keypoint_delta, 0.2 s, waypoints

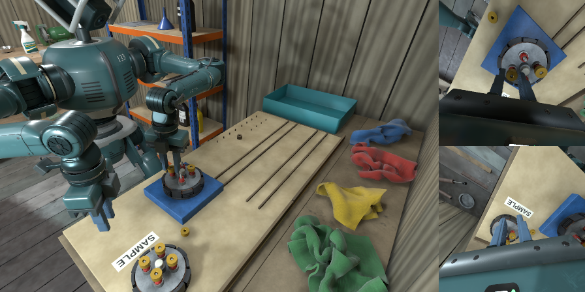R -241 404 328, -1 100 0, -8 0 100, 22. L -146 443 551, -1 100 -1, 96 1 -27, 28. Base. Camera 567, -1 56 83, 100 1 0

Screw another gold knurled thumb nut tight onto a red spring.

R500500500 L500500500500500501500500499 B500500500
